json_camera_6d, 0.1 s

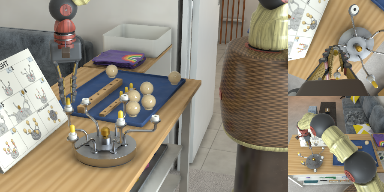R -237 1 1499, 0 93 36, 98 -7 20, 15. Base. Camera 1602, 0 -93 -36
{"arm": {"position": [-0.237, 0.001, 1.499], "rotation": [-0.218, -0.352, 0.910, 0.976, -0.074, 0.205], "gripper": 0.015}, "base": [0.000, 0.000, 0.000]}

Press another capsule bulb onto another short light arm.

{"arm": {"position": [-0.237, -0.017, 1.492], "rotation": [-0.218, -0.352, 0.910, 0.976, -0.078, 0.203], "gripper": 0.030}, "base": [0.000, 0.000, 0.000]}
